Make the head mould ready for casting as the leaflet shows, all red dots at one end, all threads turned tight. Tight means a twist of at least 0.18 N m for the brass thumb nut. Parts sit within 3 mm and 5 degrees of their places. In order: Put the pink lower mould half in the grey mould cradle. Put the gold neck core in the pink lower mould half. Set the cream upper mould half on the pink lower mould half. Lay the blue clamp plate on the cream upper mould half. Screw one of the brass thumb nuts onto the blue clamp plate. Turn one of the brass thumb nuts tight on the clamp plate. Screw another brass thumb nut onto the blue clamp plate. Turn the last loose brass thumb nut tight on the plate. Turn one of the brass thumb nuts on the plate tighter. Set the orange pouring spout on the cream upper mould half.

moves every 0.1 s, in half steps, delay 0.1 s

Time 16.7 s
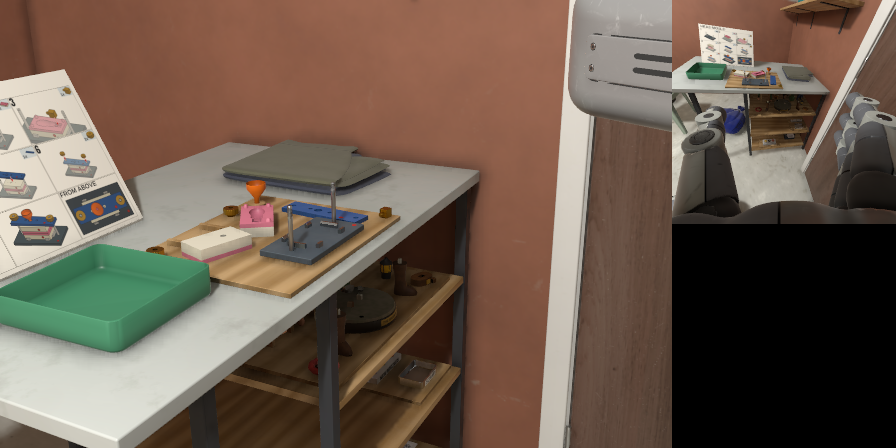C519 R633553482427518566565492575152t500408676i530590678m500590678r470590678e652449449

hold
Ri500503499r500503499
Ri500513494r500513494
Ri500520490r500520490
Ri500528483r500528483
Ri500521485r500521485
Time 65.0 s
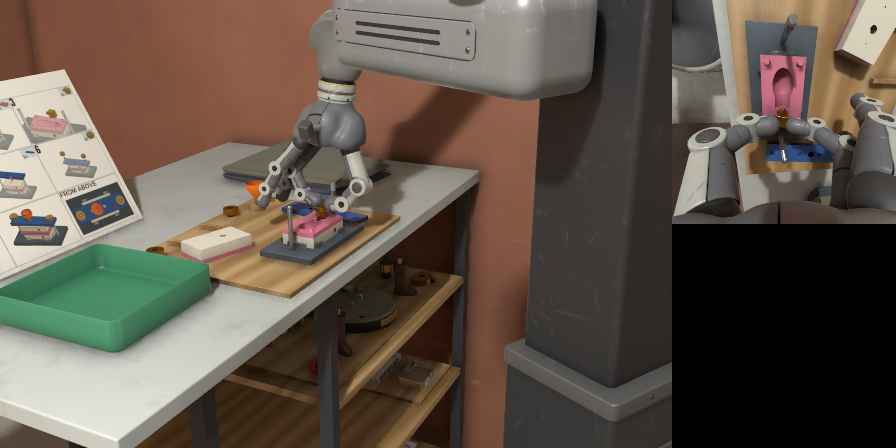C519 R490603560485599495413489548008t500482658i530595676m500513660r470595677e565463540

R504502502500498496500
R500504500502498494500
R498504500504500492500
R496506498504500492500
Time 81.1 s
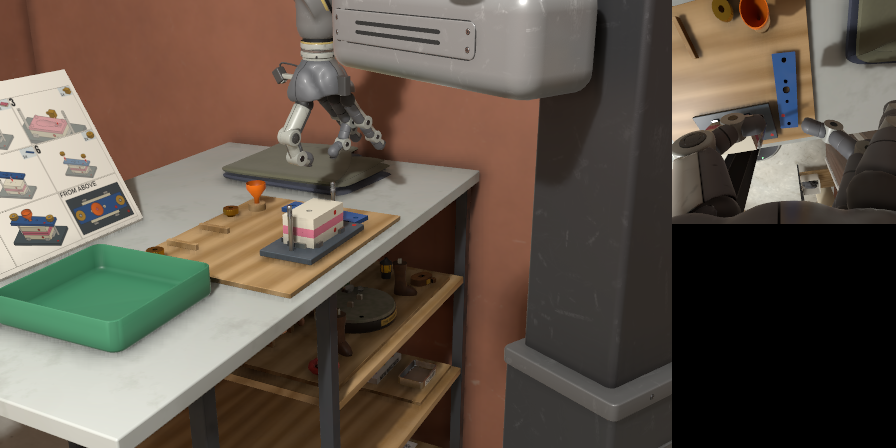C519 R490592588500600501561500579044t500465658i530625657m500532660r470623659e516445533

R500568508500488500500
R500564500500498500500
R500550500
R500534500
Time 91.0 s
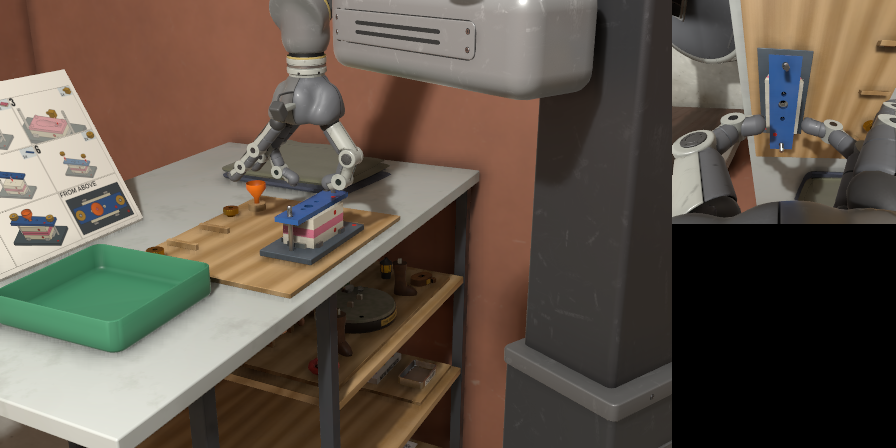C519 R486591552499600501412499548044t500465658i530623658m500532660r470624657e521433528

Rt500465520m500536519
Rt500453516m500544515
Rt500457506m500536506
Rm500521500
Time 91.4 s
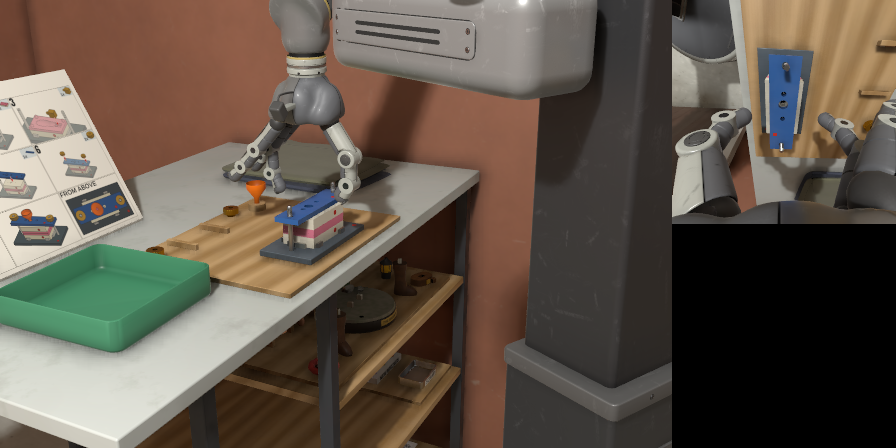C519 R486591552499600501412499548124t500427679i530623658m500573680r470624657e521433528

Rt500487497m500512498
hold
hold
R498482502500504500500t500500499m500501500
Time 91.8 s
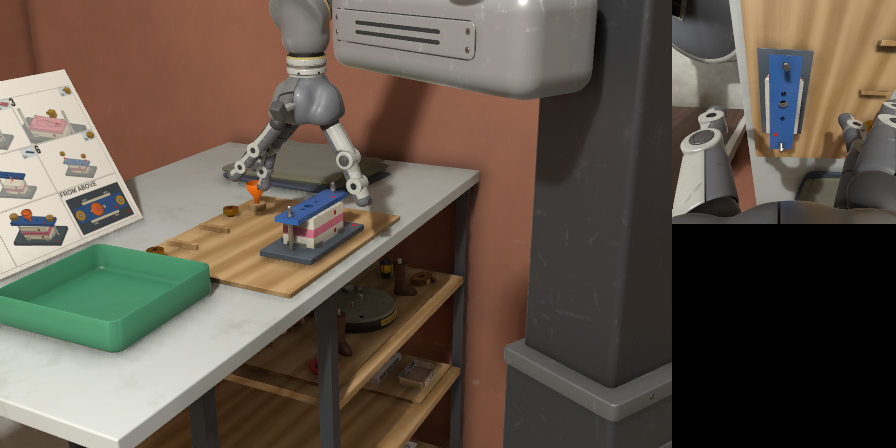C519 R486591552499600501412499548152t500408676i530623658m500590678r470624657e521433528

R496466504500508500500t500503500m500497500
R492472508500512500500t500503501i500501499m500494502
R487488511500516500500t500503500m500497500
R481498517500516500500t500502501m500498501
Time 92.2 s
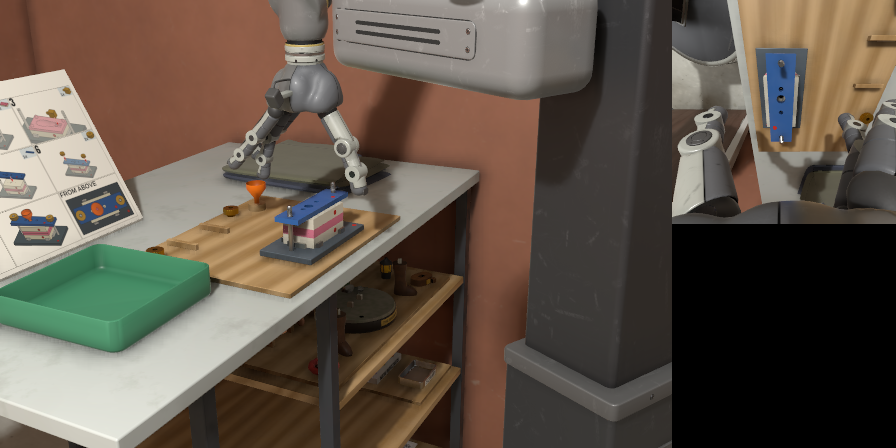C519 R485586554499600501416499554152t500410676i530623659m500586679r470624657e522429526

R483502517500514500500t500505501i500499500m500493502r500497502e498512508
R485504517500514500500t500503499i500502498m500497499r500500499
R485506517500514502500t500503499
R483508517500514500500t500502499m500500498r500503498
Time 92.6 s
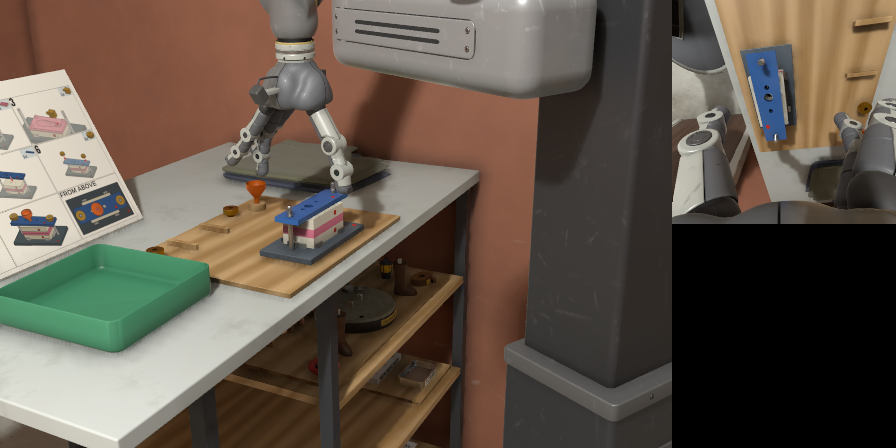C519 R481587557500600501422499563143t500415677i530620661m500581679r470622658e521432528

R483506517500514500500t500503499m500497499
R483506517500514500500t500504500m500496500
R485506517500514502500t500507500m500495500
R483504517502514502500t500503500m500495500
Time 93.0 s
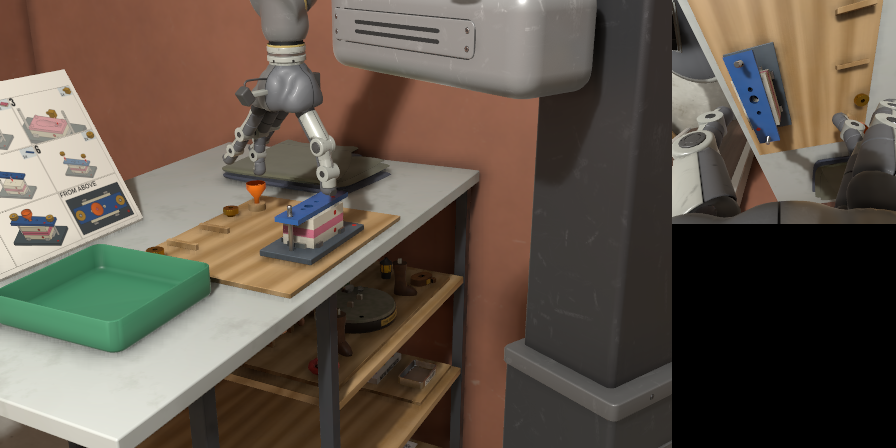C519 R477588561500600501430499571137t500418676i530621660m500578678r470625657e519435529

R483504517502514500500t500506500m500495500
R483506515500514500500t500507500m500495500
R485506515500514500500t500506500m500495500
R483506517500514500500t500507499m500495500
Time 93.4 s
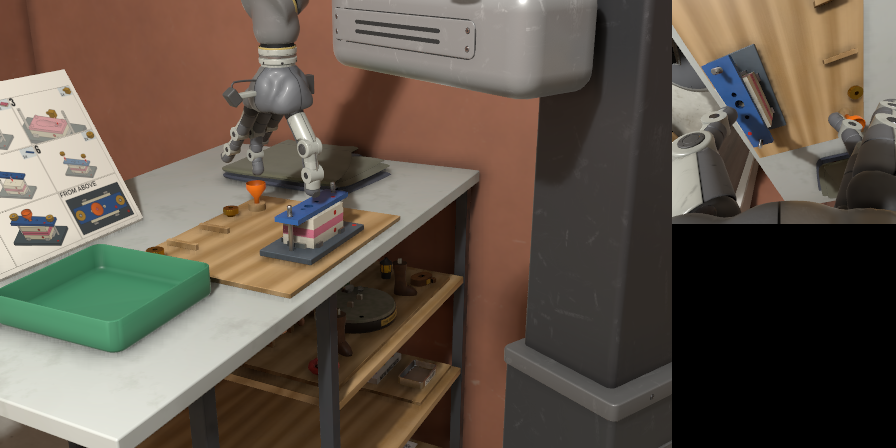C519 R474589565499600501438499579123t500426676i530621660m500572678r470625657e516438529

R483506517500514500500t500504499m500495500
R483506517502514500500t500506500m500495500
R485504519502514502500t500504500m500495500
R485504517500514502500t500501500m500495500
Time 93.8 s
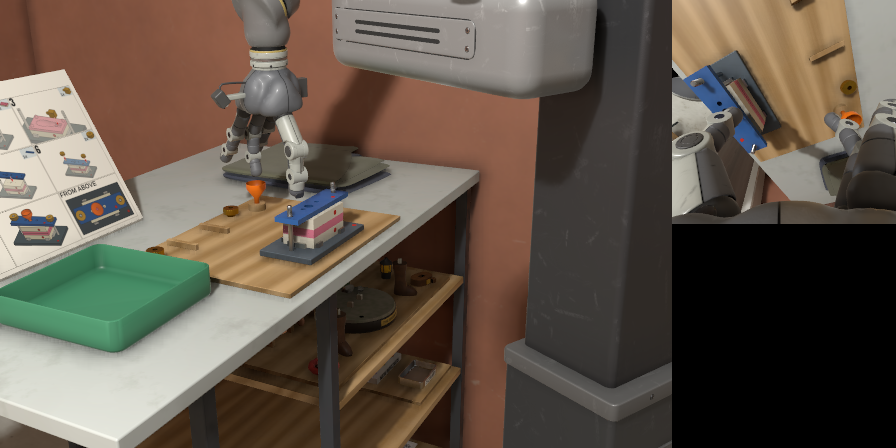C519 R470591568500600502447498585111t500432676i530621660m500566678r470625657e513441530

R483506517500514500500t500505500m500495500
R481506515500514500500t500504500m500495500
R483506515500514500500t500507500m500495500
R485504517502514500500t500508500m500495500
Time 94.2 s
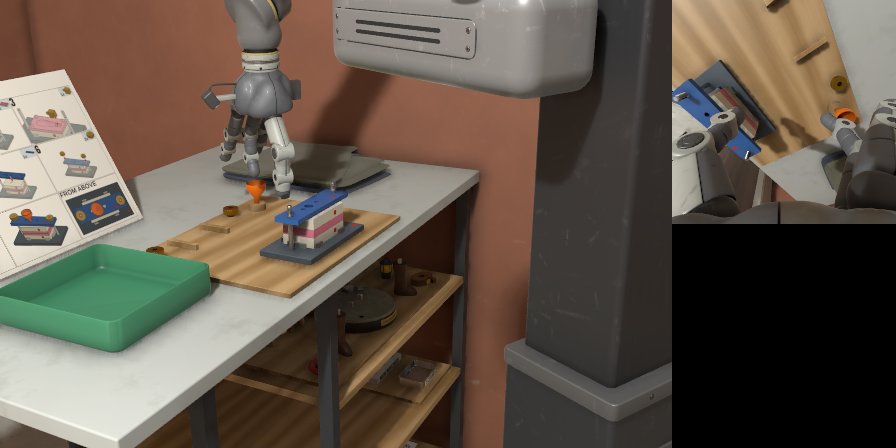C519 R466592572500600502457498590102t500436676i530621660m500560678r470625657e511445531

R485506517502514500500t500506500m500495500
R483506517500514500500t500507500m500495500
R483506517500514502500t500508500m500495500
R485506517502514502500m500495500
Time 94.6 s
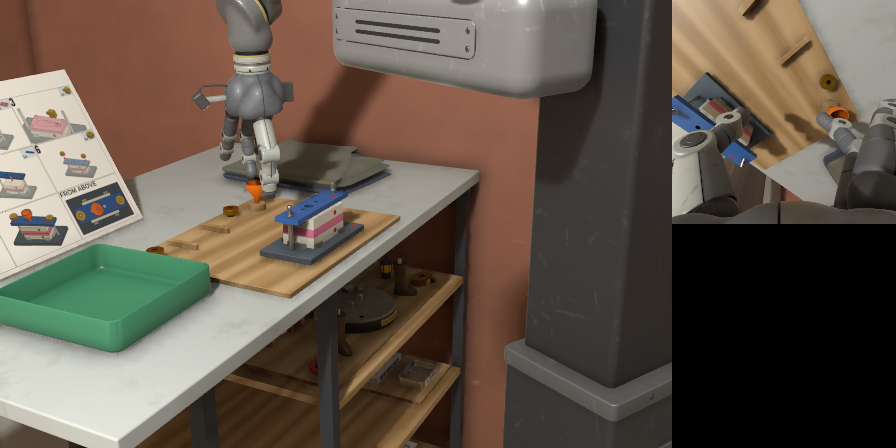C519 R462593576500600502467498594088t500443676i530621660m500555678r470625657e508449531

R485506517502514500500t500507500m500495500
R481504517500514500500t500504500m500495500
R483506517500514500500t500504500m500495500
R485506517500514500500t500505500m500495500
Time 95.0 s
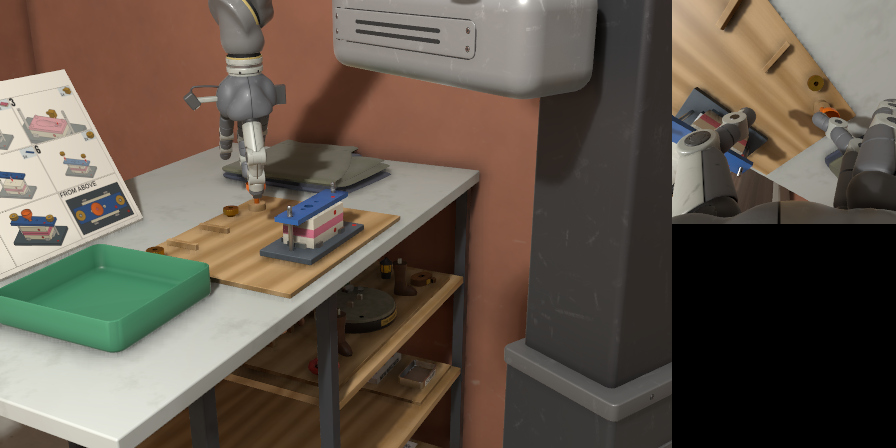C519 R459594580500600502478498598076t500450676i530621660m500549678r470625657e505453531

R485504517500514500500t500505500m500495500
R483506515502514500500t500505500m500495500
R483506517502514502500t500505500m500495500
R483504517500514502500t500505500m500495500
